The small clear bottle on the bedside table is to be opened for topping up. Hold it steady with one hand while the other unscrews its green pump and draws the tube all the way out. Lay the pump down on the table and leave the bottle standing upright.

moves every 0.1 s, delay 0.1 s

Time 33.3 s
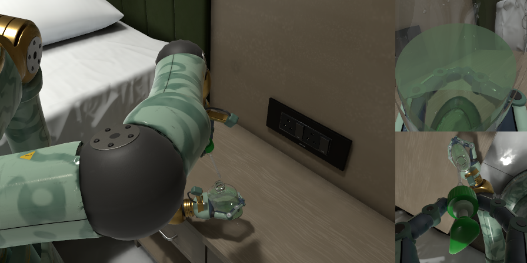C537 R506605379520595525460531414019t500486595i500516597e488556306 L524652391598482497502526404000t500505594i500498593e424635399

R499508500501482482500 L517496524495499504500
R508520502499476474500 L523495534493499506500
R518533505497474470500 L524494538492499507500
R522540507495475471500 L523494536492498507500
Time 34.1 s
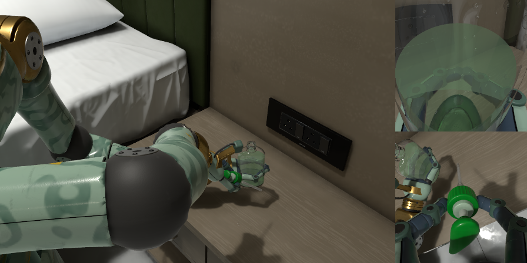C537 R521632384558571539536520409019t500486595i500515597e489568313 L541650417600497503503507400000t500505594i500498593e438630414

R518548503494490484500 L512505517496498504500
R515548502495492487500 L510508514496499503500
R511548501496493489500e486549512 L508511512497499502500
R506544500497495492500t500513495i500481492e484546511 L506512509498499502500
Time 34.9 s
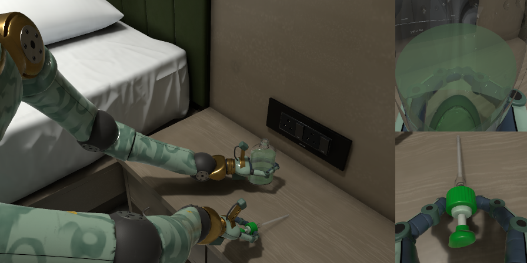C537 R528667385568559543553500415019t500485596i500515596e479600323 L547659426600504505505500400000t500505594i500498593e450626417

L499500499
hold
hold
hold
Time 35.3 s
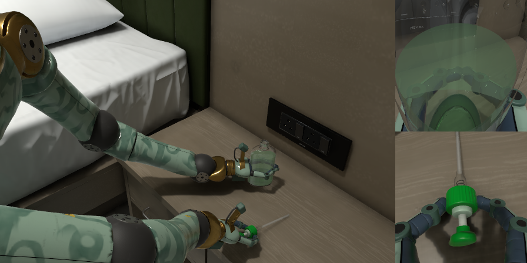C537 R528668385568559543553500415019t500485596i500515596e478600323 L547660425600504505505500400000t500505594i500498593e450626417

hold
L499498499
hold
hold
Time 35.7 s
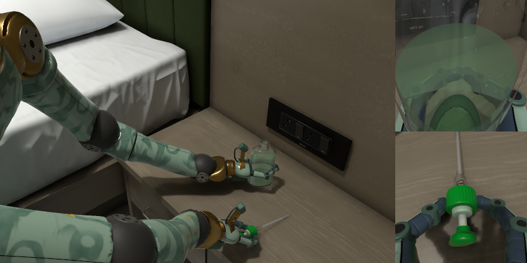C537 R528668385568559543553500415019t500485596i500515596e478600323 L547660425600504505505500400000t500505594i500498593e450626417

hold
R499499499500500500500
hold
hold
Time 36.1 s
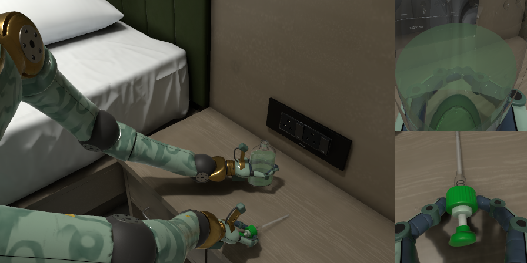C537 R528668384568559543553500415019t500485596i500515596e478600323 L547660425600504505505500400000t500505594i500498593e450626417

R499499500
Rt500508498i500487496 Lt500484489i500518488
Rt500501500i500498500 Lt500497499i500504499
Rt500498500i500502500 Lt500502500i500499500
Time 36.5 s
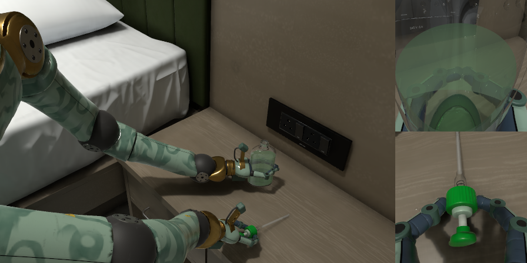C537 R528668385568559543553500415020t500485596i500516597e478600323 L547660425600504505505500400000t500506594i500496594e450626417

Rt500496500i500503500 Lt500503500i500498500
Rt500492500i500507500 Lt500507500i500492500
Rt500484501i500516500 Lt500523501i500476501
Ri500514500 Lt500529500i500468500
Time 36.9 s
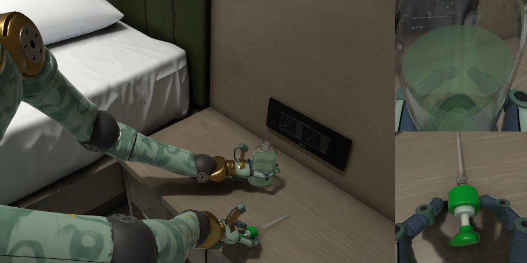C537 R528668385568559543553500415038t500476596i500524597e478600323 L547660425600504505505500400020t500517595i500486595e450626417

Rt500491500 Lt500517501i500478501
Lt500505500i500491500
hold
R496495497 L495499499
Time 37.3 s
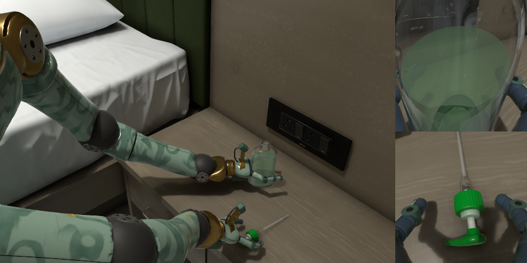C537 R528668385568559543553500415055t500467597i500533597e478600323 L547660425600504505505500400057t500534596i500466596e450626417

R487487492 L485498498500500501500
R479478486 L474495498500500504500
R474472483 L465488497499500506500
R473472483 L462483497499500506500
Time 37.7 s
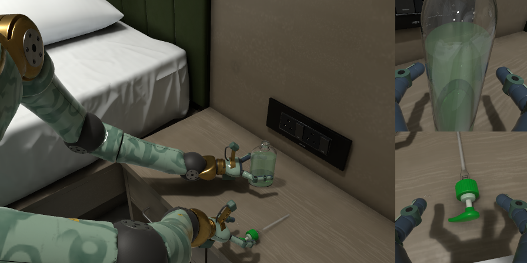C537 R521660380568559543553500415056t500467596i500533597e484593314 L538658425599509505505500400057t500534596i500466596e437629418

R477476486 L466479498500500506500
R484483490 L474478499500500506500
R492491495 L481479499500500506500
L488484499500500505500
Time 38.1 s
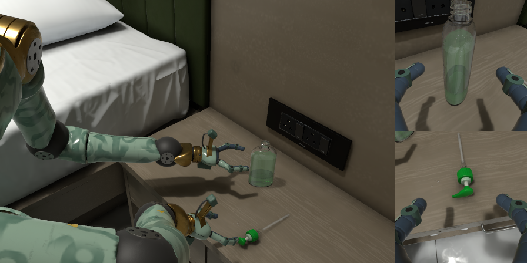C537 R514653375568559543553500415056t500467596i500533597e486588308 L526650424598518505505500400057t500534596i500466596e422630415

L494491500
hold
hold
hold
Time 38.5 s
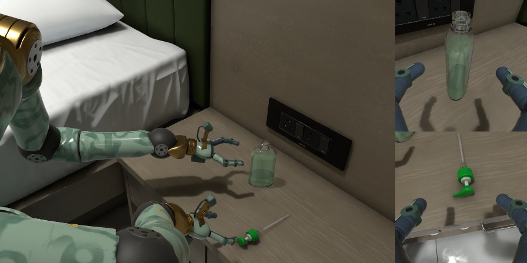C537 R514653376568559543553500415056t500467596i500533597e486588308 L525648424598521505505500400057t500534596i500466596e420631414

hold
hold
hold
hold
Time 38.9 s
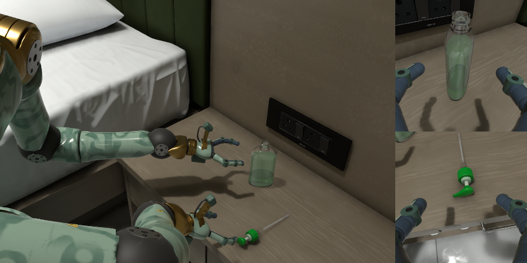C537 R514653376568559543553500415056t500467596i500533597e486588308 L525648424598520505505500400057t500534596i500466596e420631414

hold
hold
hold
L499499499
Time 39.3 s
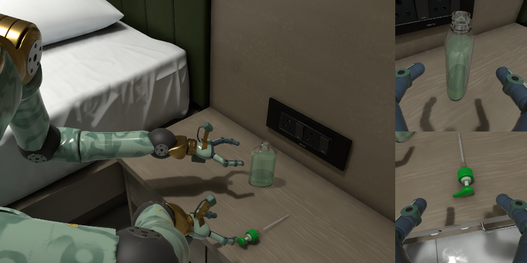C537 R514653376568559543553500415056t500467596i500533597e486588308 L525648424598520505505500400057t500534596i500466596e420631414

hold
hold
hold
hold
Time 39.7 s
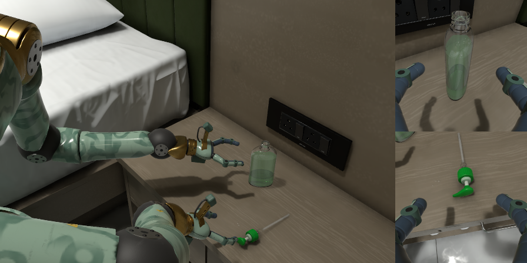C537 R514653376568559543553500415056t500467596i500533597e486588308 L525648424598520505505500400057t500534596i500466596e420631414

done
